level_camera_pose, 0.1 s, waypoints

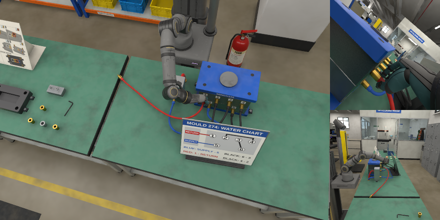R 126 1140 542, 35 94 6, 93 -34 -13, 7, tips 15 27 105, 18 49 105, 1 44 105. Base. Camera 1268, -6 91 41, 100 7 0
R531785385535594506593466487007t500500500i500500500m500500500 B500500500

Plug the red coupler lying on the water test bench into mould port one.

R531785385535593506593466487008t498500499i500504500m502509501 B500499500
